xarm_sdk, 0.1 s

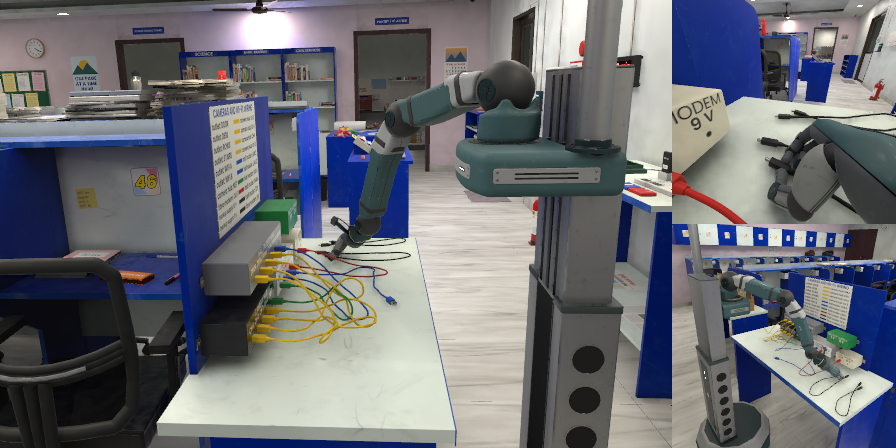R 492 -532 -4, 63 -4 -78, -7 -100 0, 2, tips 18 34 105, 19 58 107, 6 44 71. Base. Camera 293 1182 546, 10 -97 -24, -100 -9 -3
arm.set_servo_cartesian([492.3, -531.9, -3.6, -179.7, -39.1, -4.2])
arm.set_gripper_position(14)
arm.move_thumb(18.1, 34.0, 105.0)
arm.move_index(19.0, 57.5, 106.8)
arm.move_middle(6.2, 43.8, 71.2)
base.move(0.0, 0.0, 0.0)

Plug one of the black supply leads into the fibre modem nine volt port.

arm.set_servo_cartesian([492.9, -531.0, -4.5, -179.6, -39.0, -4.3])
arm.set_gripper_position(0)
arm.move_thumb(18.0, 41.9, 102.2)
arm.move_index(19.7, 49.7, 103.8)
arm.move_middle(6.2, 43.8, 68.2)
